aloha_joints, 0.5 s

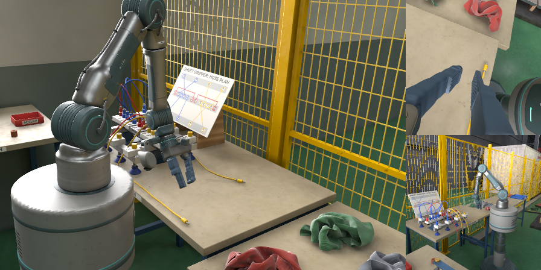R joints -31 36 138 -66 38 -9, 375 39 953, 14 -57 -81, -97 -24 0, 24. Torso joints 292. Base. Camera -162 -1110 1599, 44 83 -34, 89 -45 4
[-0.534, 0.627, 2.403, -1.150, 0.669, -0.165, 0.27, 0.292, 0.000, 0.000, 0.000]

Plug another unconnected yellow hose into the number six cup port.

[-0.531, 0.632, 2.395, -1.149, 0.670, -0.172, 0.27, 0.293, -0.046, -0.009, 0.000]
